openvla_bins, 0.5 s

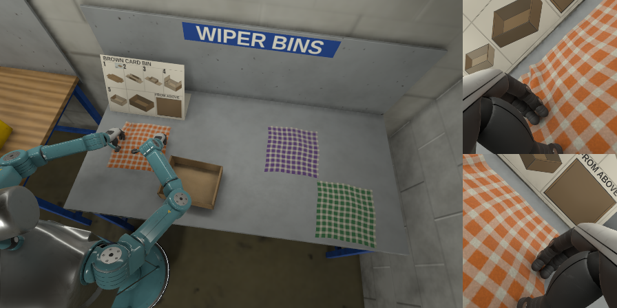R -363 -35 1275, -5 44 90, 10 -89 44, 37, tips 14 21 124, 21 73 125, 4 73 125. L -577 -60 1277, -5 43 90, -10 89 -44, 37, tips 15 -20 124, 21 -73 125, 4 -73 125. Base. Camera 1978, 5 -44 -90

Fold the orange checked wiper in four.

128 128 128 125 128 128 12 129 146 123 127 117 125 128 121 126 128 128 127 126 128 128 11 130 109 124 127 140 125 128 135 126 128 128 128
